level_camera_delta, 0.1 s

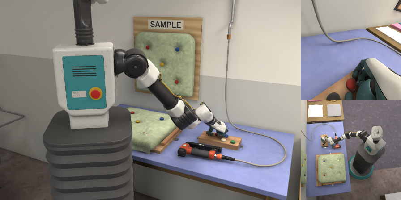R 380 744 1532, -2 94 34, 100 0 6, 22, tips 16 21 106, 17 73 107, 6 43 74, -10 40 66, -21 40 60. Base. Camera 749, 0 32 95, 100 1 0

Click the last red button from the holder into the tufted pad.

R500502499500500500499t501502500i500497500m500500500l500500500 B500500500
